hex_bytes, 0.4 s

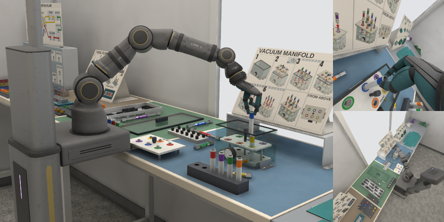R 307 378 1577, 1 100 -2, 80 -2 -60, 5, tips 13 26 104, 13 49 106, 6 38 53. Base. Camera 553, 0 23 97, 100 0 0

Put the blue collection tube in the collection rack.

7FF7FD891800800800FFF800800800800800800800800800800800800
